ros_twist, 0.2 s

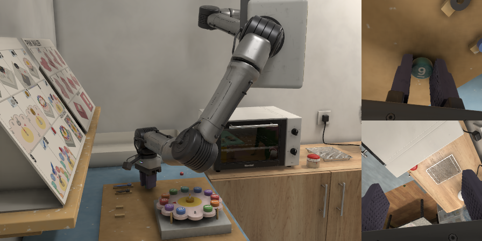R 48 -623 488, 0 0 -100, 0 -100 0, 94. L 430 155 36, 0 0 -100, 82 -57 0, 25. Base. Camera -22 1325 542, 26 -94 -21, -96 -27 -1

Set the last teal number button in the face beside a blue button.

right_twist: {linear: {x: 0.000, y: 0.000, z: 0.000}, angular: {x: 0.00, y: 0.00, z: 0.00}}
right_gripper: {position: 0.094}
left_twist: {linear: {x: -0.098, y: 0.109, z: 0.095}, angular: {x: 0.00, y: -0.01, z: -0.25}}
left_gripper: {position: 0.016}
cmd_vel: {linear: {x: 0.000, y: 0.000}, angular: {z: 0.00}}
